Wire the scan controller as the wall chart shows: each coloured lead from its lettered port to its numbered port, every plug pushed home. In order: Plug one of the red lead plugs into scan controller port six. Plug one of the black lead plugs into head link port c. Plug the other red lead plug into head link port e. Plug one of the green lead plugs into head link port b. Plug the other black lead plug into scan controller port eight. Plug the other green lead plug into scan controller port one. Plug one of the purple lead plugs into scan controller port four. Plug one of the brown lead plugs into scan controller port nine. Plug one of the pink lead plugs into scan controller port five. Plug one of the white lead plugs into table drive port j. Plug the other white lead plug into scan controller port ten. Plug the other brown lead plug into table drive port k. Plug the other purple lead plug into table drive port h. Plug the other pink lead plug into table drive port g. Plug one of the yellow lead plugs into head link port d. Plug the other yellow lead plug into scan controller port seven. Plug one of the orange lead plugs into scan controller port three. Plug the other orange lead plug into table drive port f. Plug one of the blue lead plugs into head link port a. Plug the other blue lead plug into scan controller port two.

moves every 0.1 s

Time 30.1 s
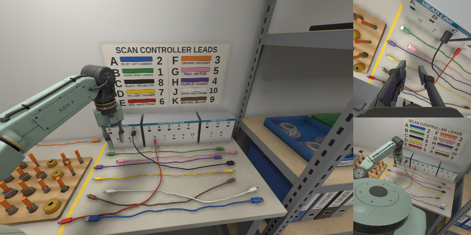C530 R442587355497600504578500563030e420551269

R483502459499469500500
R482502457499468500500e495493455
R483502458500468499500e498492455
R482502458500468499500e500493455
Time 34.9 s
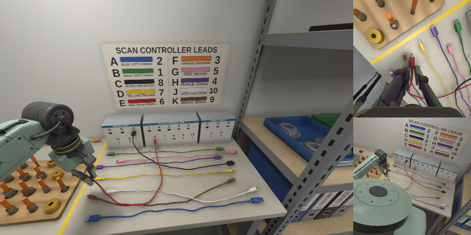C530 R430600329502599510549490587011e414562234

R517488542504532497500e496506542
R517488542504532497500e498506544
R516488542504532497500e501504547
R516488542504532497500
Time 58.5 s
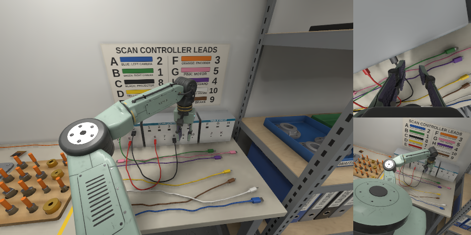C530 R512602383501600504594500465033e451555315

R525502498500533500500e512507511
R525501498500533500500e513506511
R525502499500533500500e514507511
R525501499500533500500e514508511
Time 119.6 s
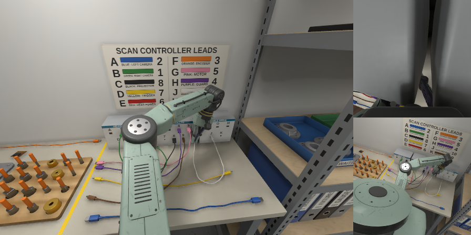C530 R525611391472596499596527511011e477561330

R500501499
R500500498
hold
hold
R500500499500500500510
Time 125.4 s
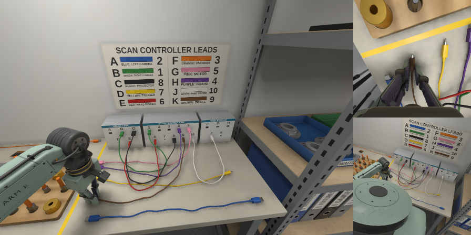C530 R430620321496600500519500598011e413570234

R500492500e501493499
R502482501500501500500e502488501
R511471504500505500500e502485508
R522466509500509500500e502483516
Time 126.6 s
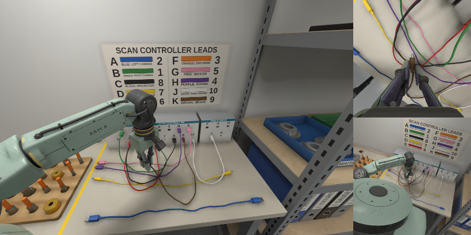C530 R478601344497600501563501577011e422554276

R560492528501517500500e530492554
R561492528501516499500e535493552
R561492528501516499500e539494549
R562491529501517499500e544496548
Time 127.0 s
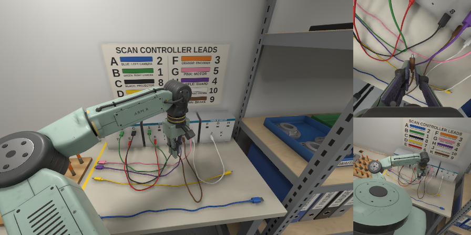C530 R504597356497600502580501560011e437551299

R561491529501517499500e546497544
R561492529501516499500e550498541
R560492529501516500500e553500537
R561491529501517500500e558500533
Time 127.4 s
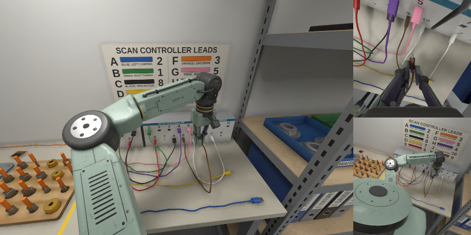C530 R530594368498600502592501539011e458550317

R561492529501517500500e560501528
R558493528501515499500e560502523
R551496526501513499500e555504517
R542502523501510500500e547506511
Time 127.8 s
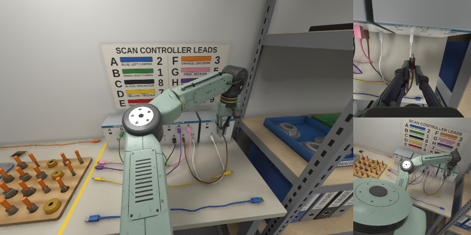C530 R555591380499600502599500517011e484551328

R528514520502505500500
R516524517
R505531515501500499500
R500533512
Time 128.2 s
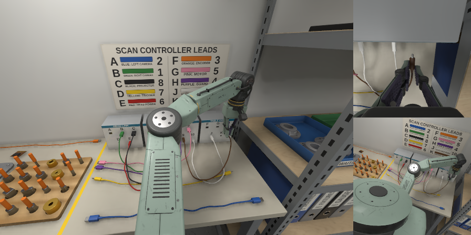C530 R564597387499600503599500512011e494556331

R498532510e497514504
R498527508
R499518505
hold
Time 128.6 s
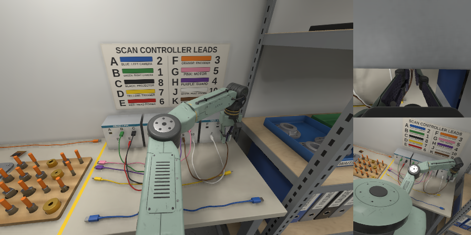C530 R563610391500600503599500512011e494561332

R500501501
hold
R500501500
hold
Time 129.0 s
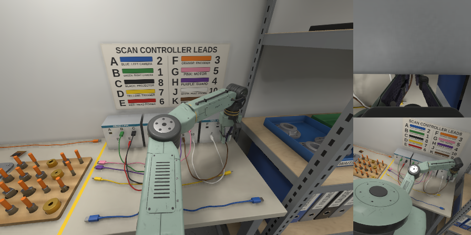C530 R563611391500600504599500512011e494562333

hold
hold
R500500501
R500499503501499501500
R499499506
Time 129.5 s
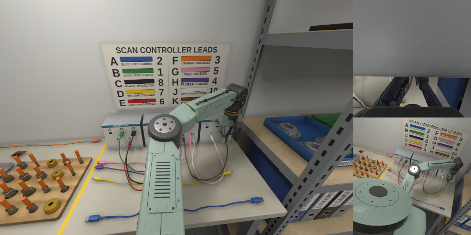C530 R563611392499600504599500513011e494562333

R499499508
R499500508
R499500508
R499501509
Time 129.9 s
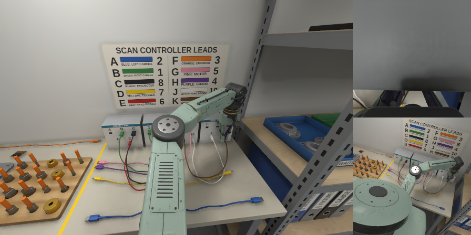C530 R563611394499600503599501513011e496562333

R499501511
R499501510
R499501506
R500501502
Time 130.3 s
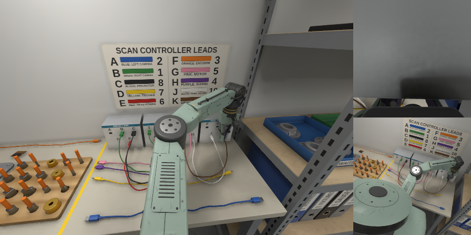C530 R563611395499600503599501513011e498563333

R500501498
R500500498
R500500498
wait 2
R500500498499500500511
hold
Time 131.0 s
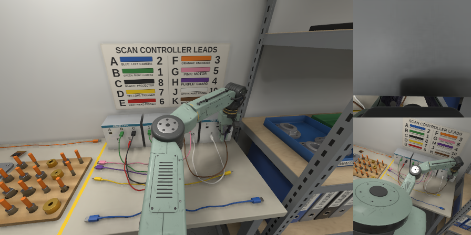C530 R563611395499600505599500513011e496562333

hold
hold
hold
hold
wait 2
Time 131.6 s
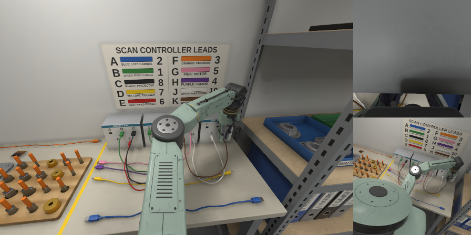C530 R563611394499600504599501513023e496563333

hold
hold
R500496499
R501489496
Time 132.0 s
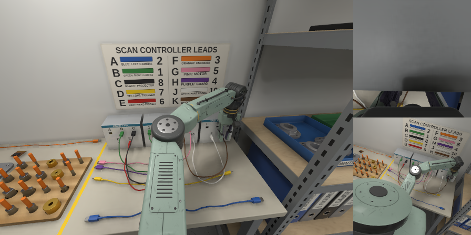C530 R563610394499600504599501513022e496562333

R501475492500498500500e499484495
R501459487500496500500e501476493
R491453484500491500506e492474491
R473459483500486500500e474477489
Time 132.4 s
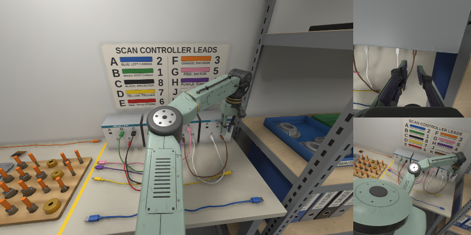C530 R561593388499600504598500522026e495554330

R454474484500483500500e457483488
R442488485499482500500e446490485
R434498485499482500500e440494481
R433501485499482500500e442495477
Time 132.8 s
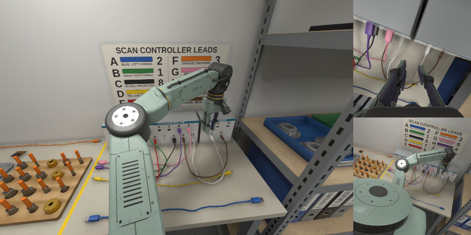C530 R536589382498600504589500546029e473548323

R433500486499482500500e447497474
R432500485499482500500e449498471
R434501485499482500500e454498469
R433501485499482500500e457498466
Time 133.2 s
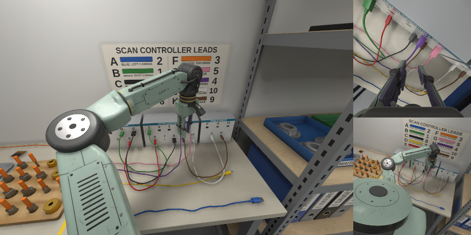C530 R508588375497600504573499568029e451547311

R433500485499482500500e461500465
R431500485499481500500e464501464
R432500485499481500500e467501463
R435500486499483500500e473501465
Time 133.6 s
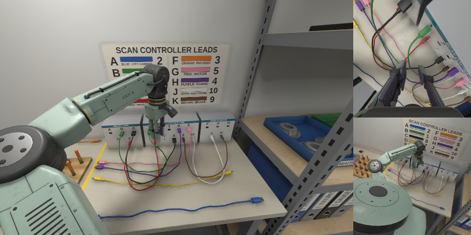C530 R480588369497600502552499585028e435547295

R434500485499482501500e476501465
R435501485499482501500e479502466
R435500486500483500500e482502468
R434500486500483500500e484504470
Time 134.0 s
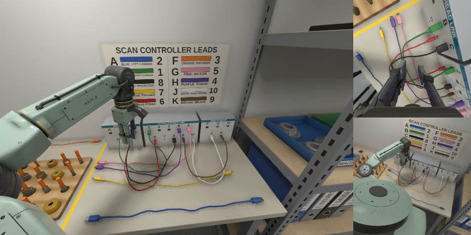C530 R455588363497600501532500595028e426548280

R434501485500482501500e487503472
R436504486500483501500e490502476
R442517487499487501500
R455536490499494500500
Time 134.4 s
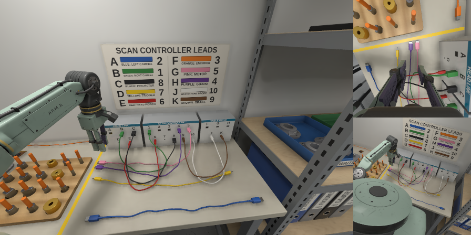C530 R426593356497600500508500600029e421551270

R472545494
R488541498e492518492
R497528500
R500513500
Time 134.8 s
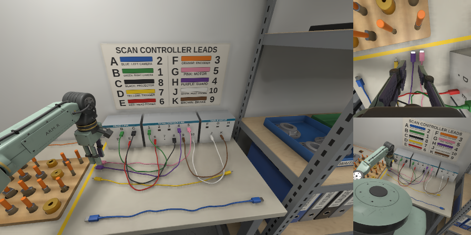C530 R420608355497600500508501600028e417559266

hold
R500501500
hold
hold
R507505500501500500495
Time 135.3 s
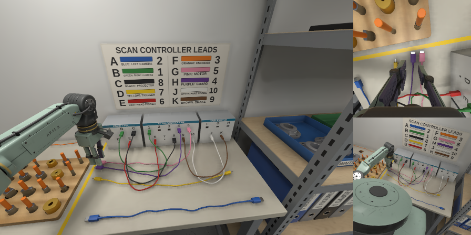C530 R421609355496600500508500600028e417560266

R512511499
R509518499
R503523500
R498521501
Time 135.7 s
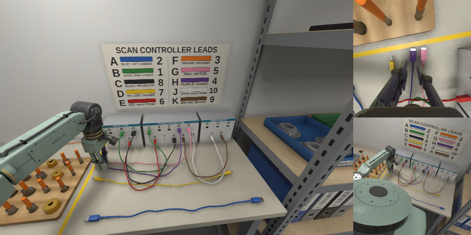C530 R424617355496600500508500600024e415563265

R496516501e498506498
R493510501e499502499
R490505500
hold
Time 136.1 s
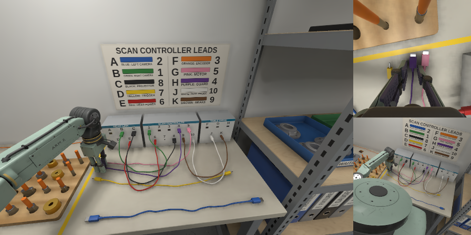C530 R420621355497600501508500600024e415565265

R497500500
hold
R500500500500500500476
hold
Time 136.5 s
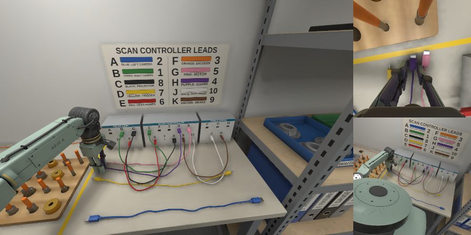C530 R420621355497600501508500600022e415566265

hold
hold
hold
hold
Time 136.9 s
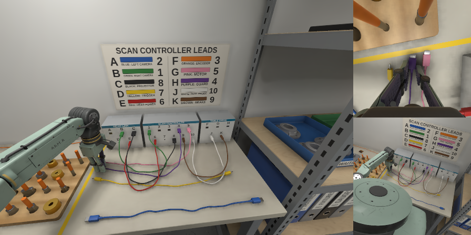C530 R420621355497600501508500600016e415566265

hold
hold
hold
hold
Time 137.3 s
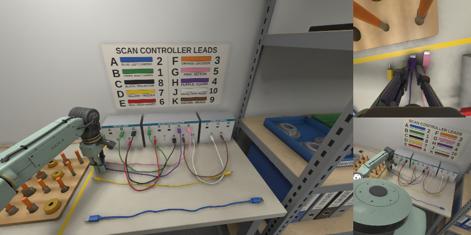C530 R420621355497600501508500600016e415566265

R500492500
R501481500
R502463500500498500500
R502449499500494500500e508474501
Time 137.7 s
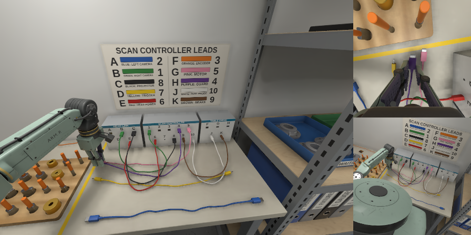C530 R421610355497600501505499600016e416562265

R503441493500491500500e510467498
R505441483500489500500e509468490
R508460463500488500500e503477469
R512481444499488500500e498487449
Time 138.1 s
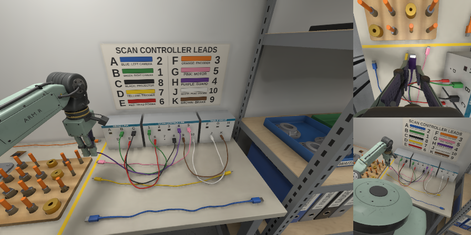C530 R424589344496600501489499599016e419550259

R515496435499488499500e498494440
R520500437499489499500e501497441
R534501444499495499500e504498450
R548501457499503499500e502503470
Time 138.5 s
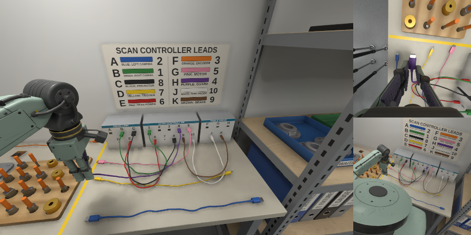C530 R435589319495600501479498598016e419548235

R559502474498514499500e498506494
R566502489498524499500e497502515
R569502501499529499500e497499533
R568501508499529499500e496502549
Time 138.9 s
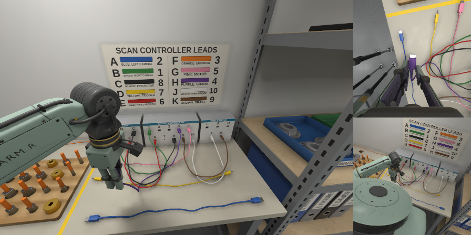C530 R463589316495600501512500599016e419548238

R568501514499530499500e501499560
R568501520500530499500
R565501525500526499500
R564501530500524499500
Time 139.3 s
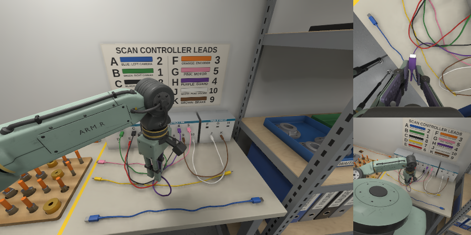C530 R490589325495600501550501587016e422545265

R560501535500521498500e526505574
R558500539501520499500e532509573
R557501541501520499500e538504564
R557501542501520499500e544499556
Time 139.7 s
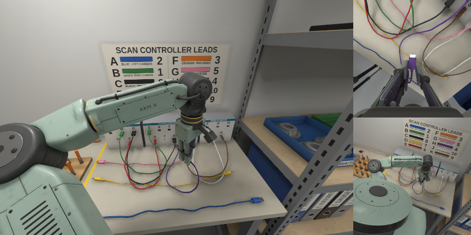C530 R515589341497600502573501568016e436545295

R555501543501519499500e547501550
R555501543501519499500e550503546
R556501543501519499500e553505541
R555501542502519500500e555506536
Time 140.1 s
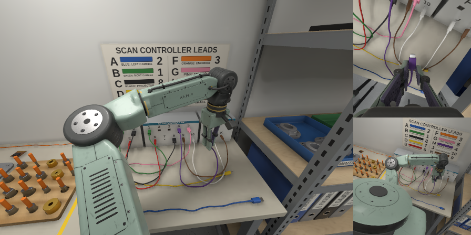C530 R538589359498600502589501546016e458546315

R555501543502520500500e558508532
R556501543501520499500e561509528
R553502541501518499500e562509522
R550503540502517500500e562509516
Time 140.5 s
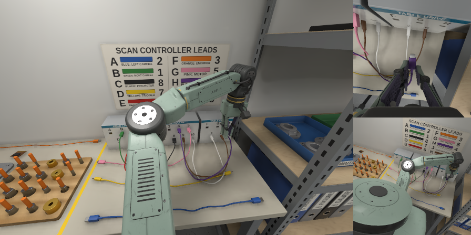C530 R560589376499600502598501520016e484549327

R540506536502512500500e554510510
R528510530502506499500e540510506
R515515527e526511504
R507518523
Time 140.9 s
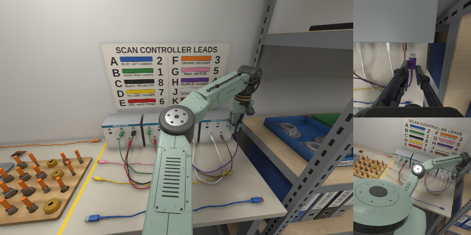C530 R570593389500600503599500512016e503553330

R501514514
R500508506
hold
R500501501
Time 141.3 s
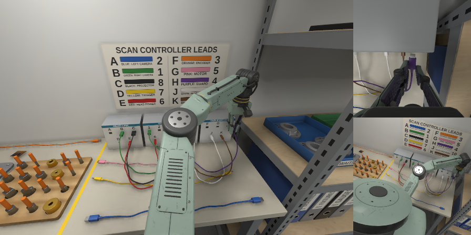C530 R571596391500600504599500512016e505556331

hold
hold
hold
R500499502500498503500
R500498503500496505500
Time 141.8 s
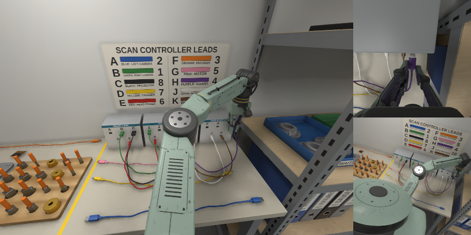C530 R571596392498600504599501513016e506556331

R501498503
R500500503500499501500
R499500506
R499500508
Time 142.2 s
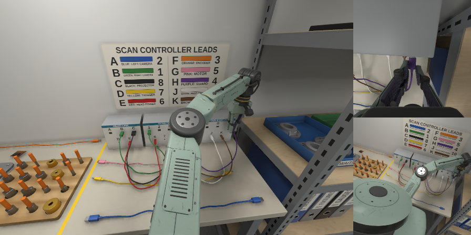C530 R570595393495600503599504516016e510555331

R499500507
R499500507
R499501510
R499501511
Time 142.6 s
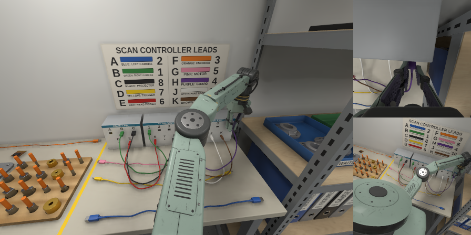C530 R570595395495600502599505515016e514556331

R499501510
R499501506
R499501502
R500501499
